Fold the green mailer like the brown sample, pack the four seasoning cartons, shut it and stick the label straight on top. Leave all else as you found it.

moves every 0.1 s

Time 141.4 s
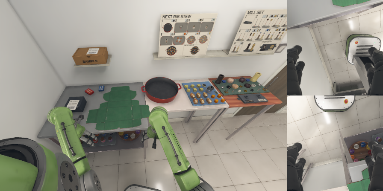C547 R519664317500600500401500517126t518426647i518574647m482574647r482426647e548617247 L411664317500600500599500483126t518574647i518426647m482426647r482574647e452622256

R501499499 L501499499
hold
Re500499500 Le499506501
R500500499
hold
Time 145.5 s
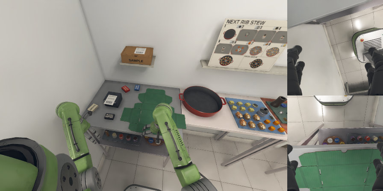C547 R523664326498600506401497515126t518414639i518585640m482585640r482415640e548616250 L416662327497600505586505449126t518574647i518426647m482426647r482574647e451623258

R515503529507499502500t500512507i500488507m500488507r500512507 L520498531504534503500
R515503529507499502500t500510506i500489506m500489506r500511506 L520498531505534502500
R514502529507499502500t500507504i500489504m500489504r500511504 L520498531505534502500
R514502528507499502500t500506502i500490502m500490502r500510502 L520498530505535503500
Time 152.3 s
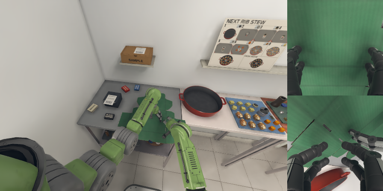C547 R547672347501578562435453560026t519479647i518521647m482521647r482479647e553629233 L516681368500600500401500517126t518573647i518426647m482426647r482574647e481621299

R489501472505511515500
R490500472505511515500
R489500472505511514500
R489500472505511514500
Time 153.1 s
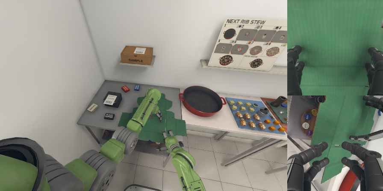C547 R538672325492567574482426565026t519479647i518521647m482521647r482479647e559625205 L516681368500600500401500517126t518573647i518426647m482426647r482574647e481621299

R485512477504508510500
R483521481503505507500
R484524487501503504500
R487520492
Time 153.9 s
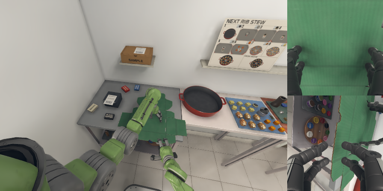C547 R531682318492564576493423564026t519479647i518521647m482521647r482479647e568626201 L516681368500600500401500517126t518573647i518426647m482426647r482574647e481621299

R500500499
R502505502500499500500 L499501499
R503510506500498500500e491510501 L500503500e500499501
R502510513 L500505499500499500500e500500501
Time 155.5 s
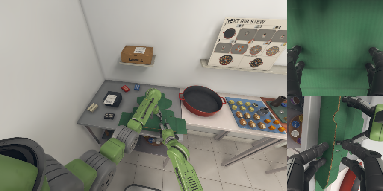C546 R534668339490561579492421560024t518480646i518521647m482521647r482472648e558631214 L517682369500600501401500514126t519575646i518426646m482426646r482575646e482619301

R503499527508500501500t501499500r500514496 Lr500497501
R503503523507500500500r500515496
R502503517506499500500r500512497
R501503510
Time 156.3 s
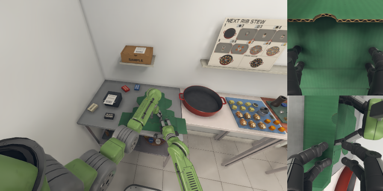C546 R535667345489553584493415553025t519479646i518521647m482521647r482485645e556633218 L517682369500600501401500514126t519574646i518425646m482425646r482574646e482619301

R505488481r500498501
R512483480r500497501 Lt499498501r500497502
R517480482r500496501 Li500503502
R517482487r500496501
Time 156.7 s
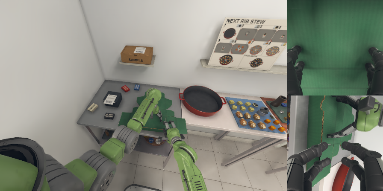C546 R540660338489553584493415553026t519479646i518521647m482521647r482482646e556630210 L517682369500600501401500514126t518574647i518426646m482426647r482575647e482619301

R513486492r500496501
R507493497 Lr500496501
R503498499r500498500 Lt500497501m500502500
hold
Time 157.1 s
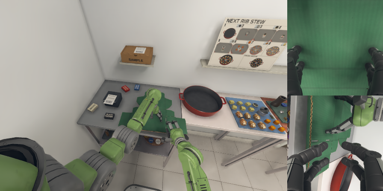C546 R543657336489553584493415553026t519479646i518521647m482521647r482479647e555629207 L517682369500600501401500514126t518574647i518425647m482426647r482574647e482619300

hold
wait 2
R499501501 Lr500496501
R499501502 Li500504501
hold
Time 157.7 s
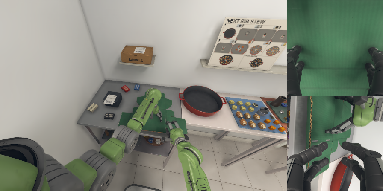C546 R543657336489553584493415553026t519479646i518521647m482521647r482479647e555629207 L517682369500600501401500514126t518574646i518425646m482426646r482574646e482619301

Lm500502501
R500500500
L498511496
R500500501499501501500t500494500i500506500m500506500r500495500 L498509496
R501499502496501502500t500489500i500511500m500511500r500489500 L499505497499500500500
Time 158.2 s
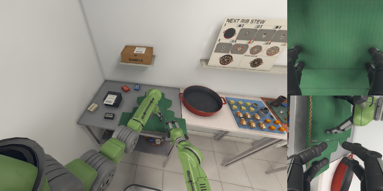C546 R543657336489554583494416554031t519476647i518523647m482523647r482477647e555629207 L517682369500600501401500514126t518574646i518425646m482426646r482574646e482619300

R503497503491502503500t500487500i500513500m500513500r500487500 L499500494499499500500r500496502
R504495504487503504500 L498496488t500497501i500504502m500503502
R505495504484504504500 L496495477500499500500i500504502
R506494503483505505500 L495497465t500499500i500502501m500502501r500498501
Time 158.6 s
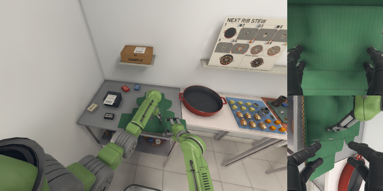C547 R545656337489568572501427569053t519465646i518534647m482534647r482466647e554628214 L516681362500600500401500512126t518571647i518429648m482428648r482571648e480621295

R506494503482505505500 L494500459t500502499i500498499m500499499r500502499e488520467
R506494504482504505500 L494501460i500497499r500503499e488519470
R506494505482504505500e500492541 L495501465
R507495505482504505500 L494502470499501500500t500501500
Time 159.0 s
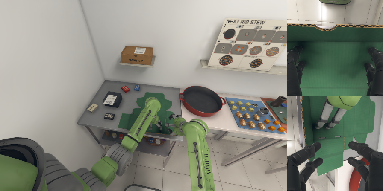C547 R548656339487583554511447584053t519465646i518534647m482534647r482465647e553625230 L514682348500600501401500512126t518573647i518426647m482427647r482573647e476630283

R508496504483503507500 L493501473499502500500
R511496502486500509500 L493500473
R513496499488498512500 L493500473500502500500
R514496497490496514500 L493500472500502500500
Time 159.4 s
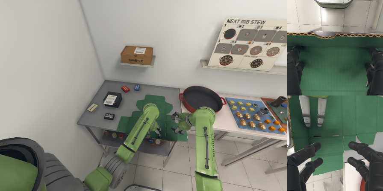C547 R552654339475590536516467593053t519465646i518534647m482534647r482465647e555621242 L511682336500600501401500515126t518574647i518426647m482426647r482574647e471633273

R513497497492496513500 L494500475499502500500
R510498498495497510500 L495500481
R505499499497498506500 L496500489
L498500495500501500500
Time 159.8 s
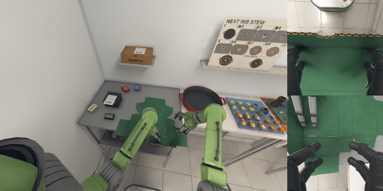C547 R555654339462588529516475596053t519465646i518534647m482534647r482465647e558617249 L510682330500600500401500516126t518574647i518426647m482426647r482574647e468634267

hold
hold
R500499499
L498499500
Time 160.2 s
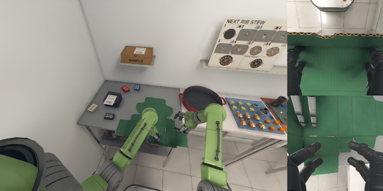C547 R556654339462588529516475596053t519465646i518534647m482534647r482465647e558617249 L510682330500600500401500517126t518574647i518426647m482426647r482574647e468634267

L495498502
L489496505
L483494508
L481494510
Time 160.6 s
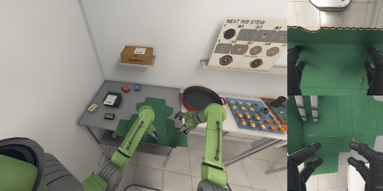C547 R556654339462588529516475596053t519465646i518534647m482534647r482465647e558617249 L505681332500600500401500517126t518574647i518426647m482426647r482574647e467634267

L482496510
L486500508
L491506504
R500500500499500502500 L495510501
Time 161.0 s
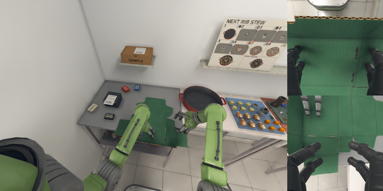C547 R556654339462588529516476596053t519465646i518534647m482534647r482465647e558617249 L500682335500600500402500517126t518574647i518426647m482426647r482574647e466634268

R502500502496501505500 L497512499
R504500505493501508500 L498511499
R505500509491500511500 L498511499
R506501512489501514500 L497512499502500499500
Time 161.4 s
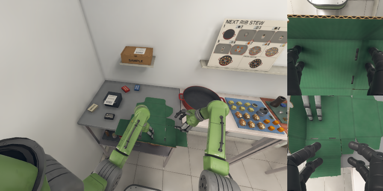C546 R557654342451585520519488597053t519465646i518534647m482534647r482465647e561614257 L499684337500600501401500517126t518574646i518425646m482426646r482574647e465635269

R507501513489501515500 L497512498507500498500
R507501512488501515500 L497513497512500497500i500501500
R506501512488501514500 L497513497516500497500
R506501512489501514500 L497513497518500496500
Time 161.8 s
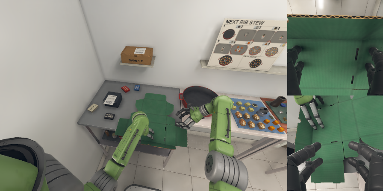C546 R559654346434575507521509597053t519465646i518534647m482534647r482465647e569607271 L499684337503598521401500517126t519575646i518425646m482425646r482574647e461639260

R506502512489501514500 L497513497518500496500m500501501
R507502513488501514500e521491531 L497512498517500496500i500502501e487505478
R506502514488501515500 L498512499517501496500t500499500
R505504514490501514500e520496530 L498511500515501497500e486502480
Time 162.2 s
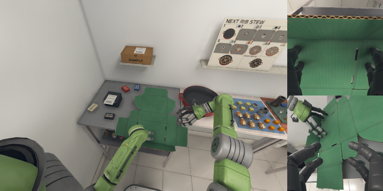C546 R562653351419559496518530594053t519465646i518534647m482534647r482465647e578602284 L499684336507589545401500517126t518575646i518425646m482425646r482574647e453641246

R503506513491501511500 L498511501511501497500t500498501m500502501
R499513513492502508500 L498510502506500498500
R494519514495502505500 Li500503501
R489523512497501503500
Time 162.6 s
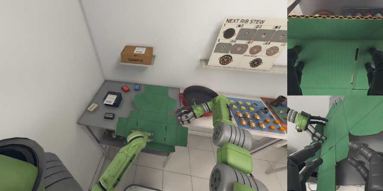C546 R561658355413549493515540590053t519465646i518534647m482534647r482465647e583601295 L499683335509584553401500517126t518575646i518425646m482425646r482574647e449640241

R485522509497501501500 Li500503502
R482520505497501501500
R479517501
R476514499498501501500 Lm500502501
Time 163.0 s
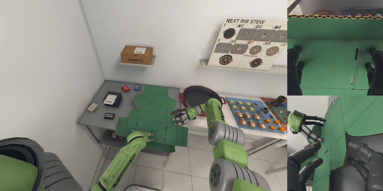C546 R553666356412547491515544589053t519465646i518534647m482534647r482465647e581604298 L499683335509585553401500517126t518574646i518425647m482425646r482574647e449640241

R473511498498502502500e485524488 Le501500501
R475507499498502503500 Lr500499500
R480506498498502503500 Lt500498501m500503501
R487501500499502503500 Li500504501
